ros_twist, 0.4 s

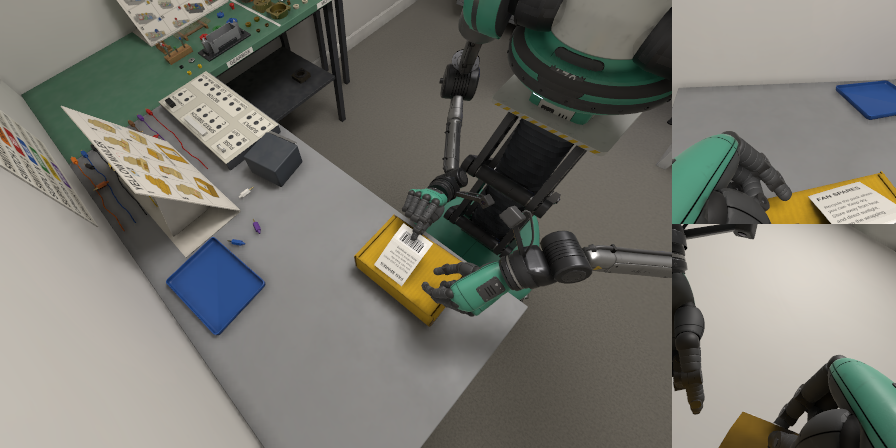R 488 -34 919, 95 22 -22, 24 -6 97, 0, tips 15 43 124, 16 54 125, 7 45 63, -10 43 56, -22 42 51. L 540 55 927, 5 -66 -75, -100 -6 -1, 11, tips 15 -28 124, 15 -66 126, 6 -43 75, -10 -40 66, -22 -39 60. Base. Camera 775 129 1559, -26 -42 -87, -72 68 -12

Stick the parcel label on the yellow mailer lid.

right_twist: {linear: {x: -0.016, y: 0.000, z: -0.041}, angular: {x: -0.09, y: 0.40, z: 0.04}}
right_gripper: {position: 0.000}
right_thumb: {thumb_x: 0.000, thumb_y: 0.000, thumb_z: 0.000}
right_index: {index_x: 0.000, index_y: 0.000, index_z: 0.000}
right_middle: {middle_x: 0.000, middle_y: 0.000, middle_z: 0.000}
right_ring: {ring_x: 0.000, ring_y: 0.000, ring_z: 0.000}
right_little: {little_x: 0.000, little_y: 0.000, little_z: 0.000}
left_twist: {linear: {x: 0.007, y: -0.076, z: -0.021}, angular: {x: 0.00, y: 0.00, z: 0.00}}
left_gripper: {position: 0.011}
left_thumb: {thumb_x: 0.000, thumb_y: 0.000, thumb_z: 0.000}
left_index: {index_x: 0.000, index_y: 0.000, index_z: 0.000}
left_middle: {middle_x: 0.000, middle_y: 0.000, middle_z: 0.000}
left_ring: {ring_x: 0.000, ring_y: 0.000, ring_z: 0.000}
left_little: {little_x: 0.000, little_y: 0.000, little_z: 0.000}
cmd_vel: {linear: {x: 0.000, y: 0.000}, angular: {z: 0.000}}
